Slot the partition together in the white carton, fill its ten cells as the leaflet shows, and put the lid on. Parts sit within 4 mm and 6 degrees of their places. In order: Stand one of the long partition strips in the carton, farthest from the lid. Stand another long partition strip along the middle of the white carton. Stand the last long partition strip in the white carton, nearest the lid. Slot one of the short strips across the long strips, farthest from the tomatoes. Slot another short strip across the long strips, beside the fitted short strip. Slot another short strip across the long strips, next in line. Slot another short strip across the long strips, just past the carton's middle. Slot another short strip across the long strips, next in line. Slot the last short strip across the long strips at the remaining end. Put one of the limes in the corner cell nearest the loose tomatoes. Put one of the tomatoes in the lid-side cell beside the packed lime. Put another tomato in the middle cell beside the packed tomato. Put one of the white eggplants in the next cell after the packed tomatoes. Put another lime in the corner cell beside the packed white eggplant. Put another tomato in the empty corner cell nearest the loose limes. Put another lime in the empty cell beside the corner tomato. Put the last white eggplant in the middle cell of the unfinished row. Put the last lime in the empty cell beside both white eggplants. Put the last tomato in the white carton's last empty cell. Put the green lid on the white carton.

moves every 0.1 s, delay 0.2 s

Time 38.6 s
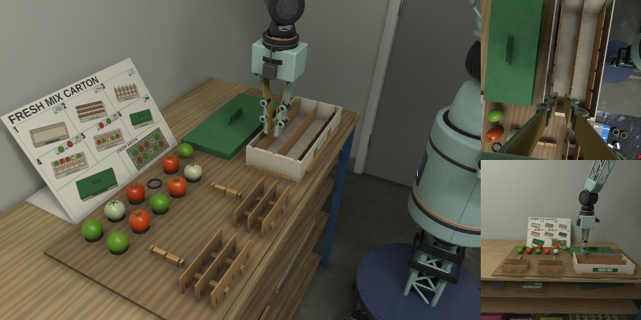C535 R523640490499600503588503452018e587455492

R486501449
R485501448
R486501448
R486501450
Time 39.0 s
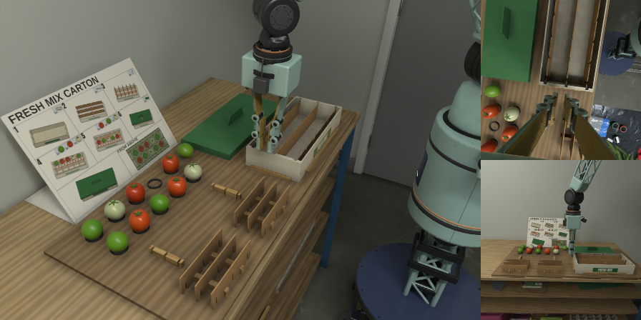C535 R517640468499600503588503452018e584457480

R487503455
R489505462
R493508476
R497509488
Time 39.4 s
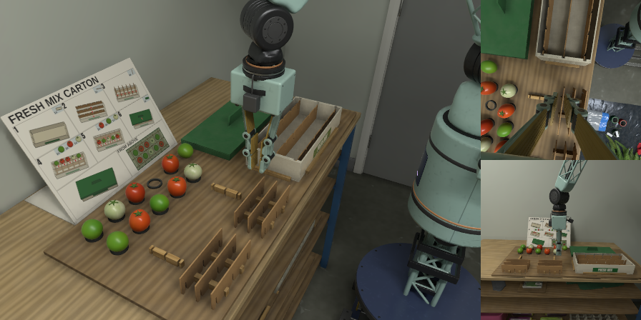C535 R511640448499600503588502452018e581461468

R499506496
R500503499
R500501501
R500500501499500500500
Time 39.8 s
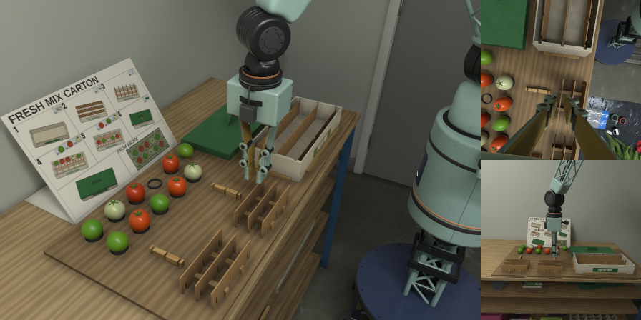C535 R510643443499600502588502452018e578464464

hold
hold
hold
R500504499
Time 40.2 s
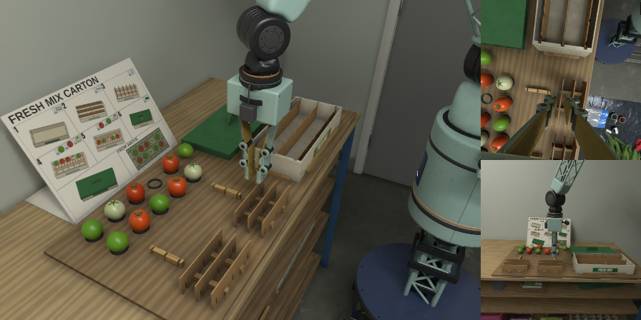C535 R510643443499600501588502452018e578464464

R500508499
R500513499
R501516499
R501516499
R500512500
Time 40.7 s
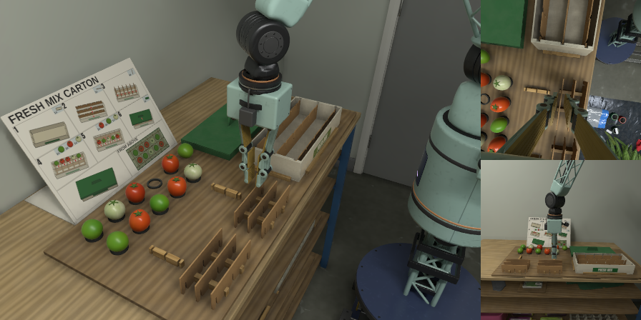C535 R510646443499600501588501452018e576466464

R500508500
R500506500
hold
hold
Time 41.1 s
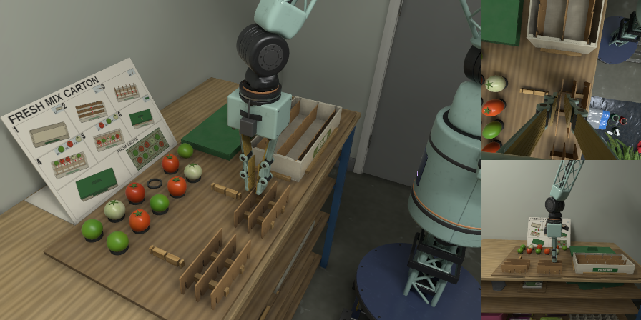C535 R510652443499600501588501452018e573469462

hold
R499500500500500500482
hold
hold
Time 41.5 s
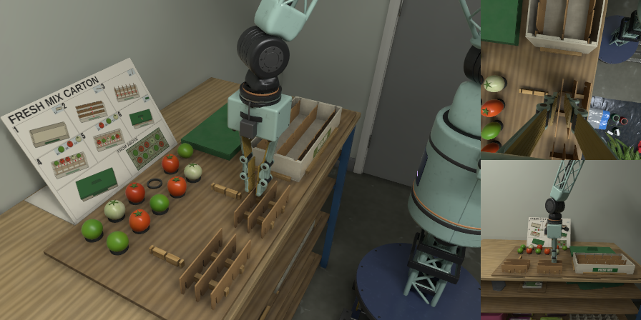C535 R510652442499600501588502452018e572469462

hold
hold
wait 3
R500492500
R501481500
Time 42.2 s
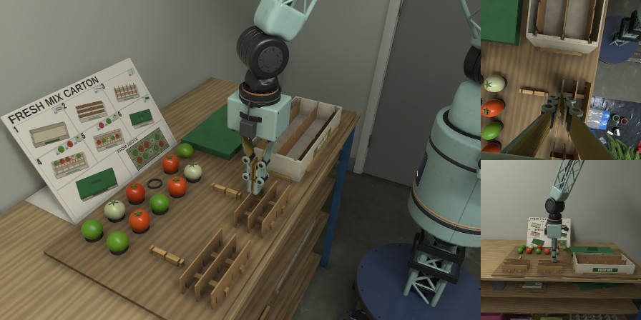C535 R510652442499600501588502452002e572469462

R502466503
R504458508500499500500
R510460522500494499500
R515471535500489499500
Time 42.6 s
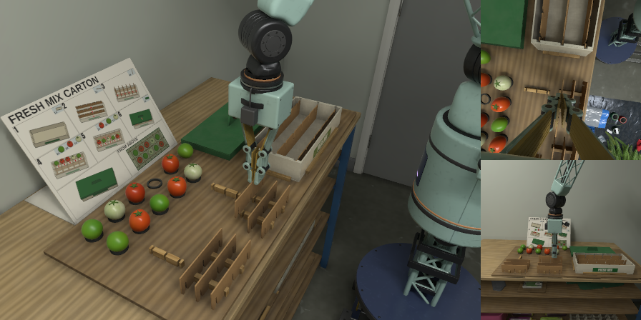C535 R510642443498600501588502452002e578464464

R519483544500485499500
R521490547501482498500
R521496547502481498500
R521499548502480498500
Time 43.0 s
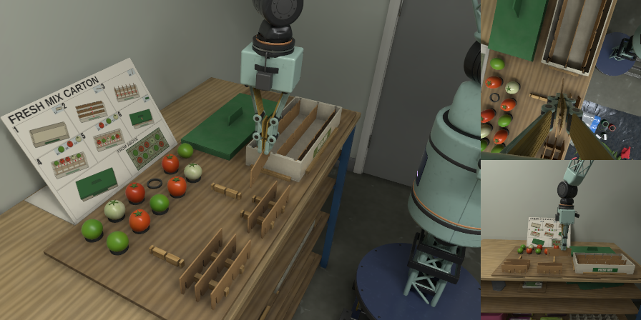C535 R517631458497600499595502468002e590455475

R522500549502480499500
R522500549502481499500
R521501548502481499500
R521501548502480499500
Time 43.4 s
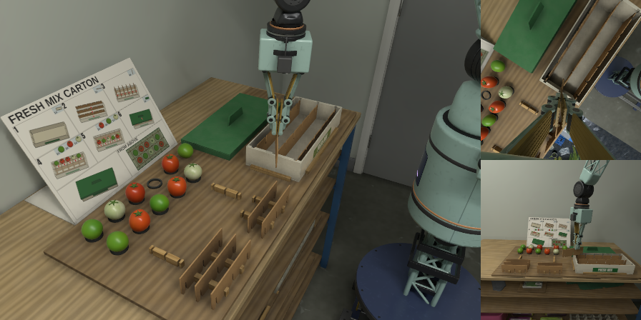C535 R526630479498600498600502497002e596450486

R522501548502480499500
R522501549503481499500
R522500549503481499500
R522500548503481499500
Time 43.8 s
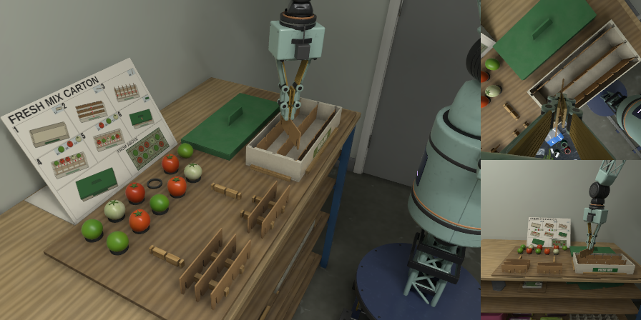C535 R535630499498600497596503526002e601447497

R522501548502481499500
R521501548502481499500
R522501549503480499500
R522501548503480499500
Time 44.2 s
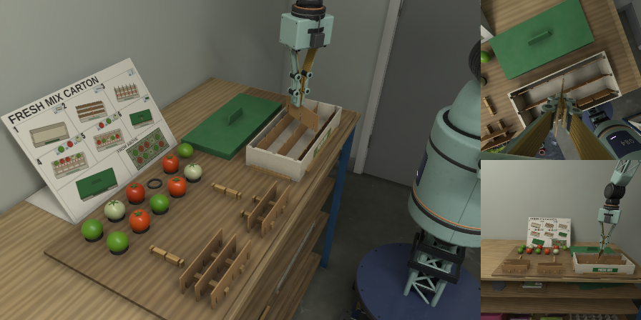C535 R544630519498600497585503552002e606445508

R521500549503481499500
R521501548503481499500
R521503545503482499500
R518507539503484499500
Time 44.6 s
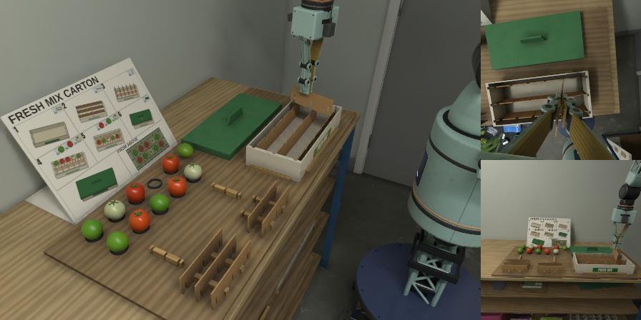C535 R553630540498600497566504575002e611444518

R512510525503489498500
R506511512503493498500
R502508504
hold
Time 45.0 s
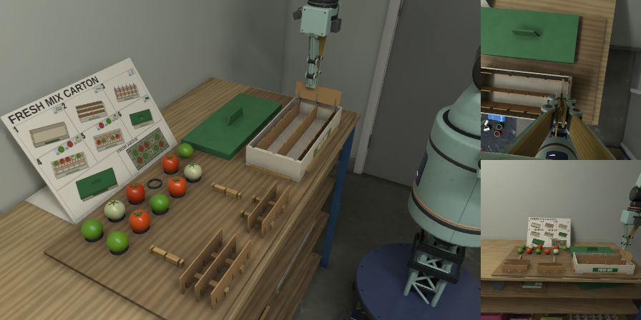C535 R559633554498600497550503586002e613446527

hold
hold
hold
hold
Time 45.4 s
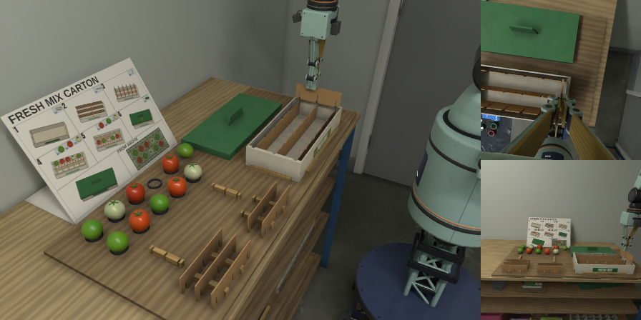C535 R560634554499600499548501588002e611446528

hold
R499502499
R498504499501500500500
R499505499
R500506500
